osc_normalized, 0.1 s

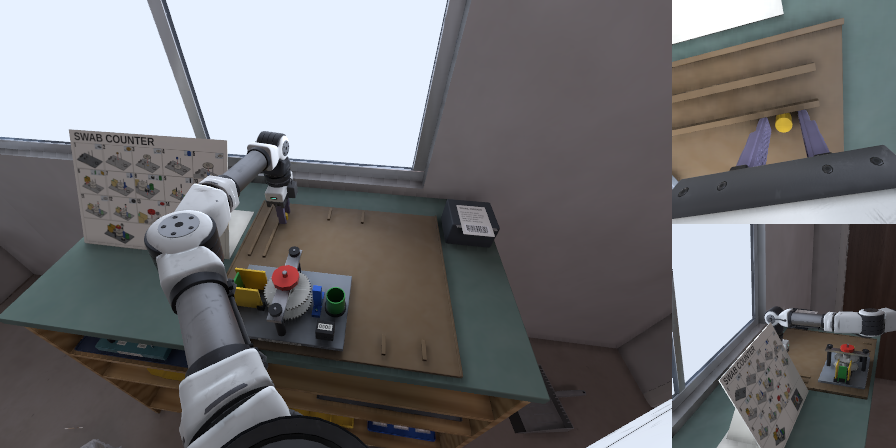R 904 -105 24, 0 -1 -100, 89 -46 1, 36. Base. Head -20 43. Camera 248 -28 595, 68 -25 -69, -34 -94 0

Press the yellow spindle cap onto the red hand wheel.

[0.000, 0.000, 0.000, 0.000, 0.000, 0.000, 1.00, 0.000, 0.000, 0.000, 0.000, 0.000]
